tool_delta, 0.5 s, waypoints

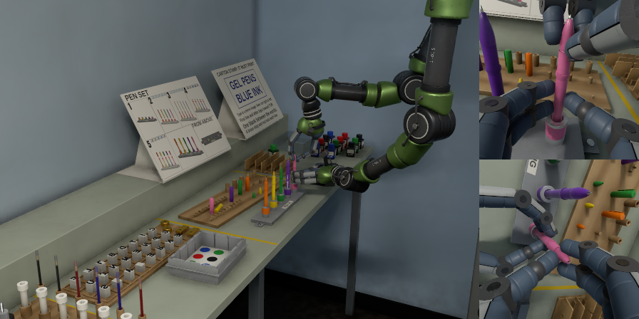R 191 557 1800, -40 92 3, -91 -40 6, 0, tips 0 -8 145, 12 10 148, -12 5 145. L 191 620 1794, -88 17 44, 45 0 89, 7, tips 0 12 146, 12 -12 147, -12 -11 147. Base. Camera 1545, 0 30 95, 100 0 0

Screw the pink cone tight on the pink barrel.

R506499498518456636501t500503499i500494498m500501500 L500499500500500500493t500495498i500502499m500505498 B500500500
